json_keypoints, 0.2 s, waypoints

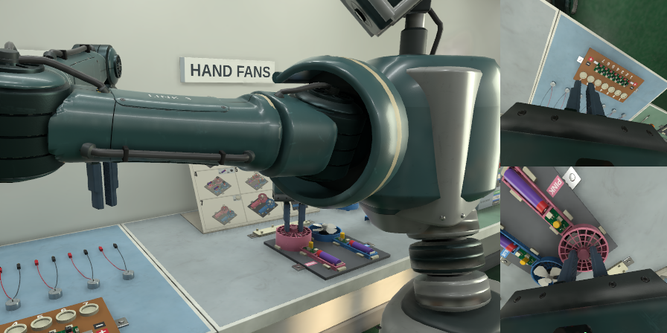R 346 -163 57, 0 1 -100, 71 70 1, 24. L 380 328 233, 1 0 -100, 0 100 0, 12. Base. Camera -189 625 417, 64 -74 -21, -75 -66 1
{"right": {"points": [346.2, -164.1, 177.4, 330.3, -178.3, 57.3, 361.7, -147.2, 57.6]}, "left": {"points": [379.1, 328.1, 353.2, 380.0, 343.9, 233.2, 380.0, 312.3, 233.2]}, "base": [0.0, 0.0, 0.000]}

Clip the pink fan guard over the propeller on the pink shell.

{"right": {"points": [345.4, -164.9, 177.0, 325.2, -183.3, 56.9, 364.7, -144.1, 57.2]}, "left": {"points": [379.1, 328.0, 352.7, 380.0, 343.8, 232.8, 379.9, 312.2, 232.7]}, "base": [-0.1, 0.0, 0.000]}
